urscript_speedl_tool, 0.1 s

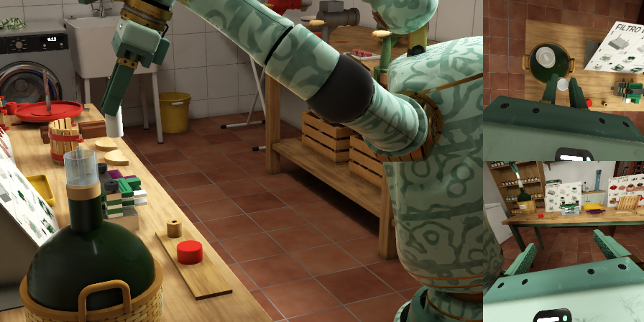R 330 465 1719, -84 7 -54, -54 -13 83, 110. L -189 213 901, -41 91 -9, -24 -1 97, 22. Base. Camera 603, -1 32 95, 100 2 0

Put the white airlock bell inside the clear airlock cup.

speedl(in_tool([0.000, 0.000, 0.000, 0.00, 0.00, 0.00]), a=5) # right
rq_move(0) # right
speedl(in_tool([0.068, -0.107, -0.023, 0.07, 0.02, -0.15]), a=5) # left
rq_move(214) # left
set_base([0.000, 0.000, 0.00])
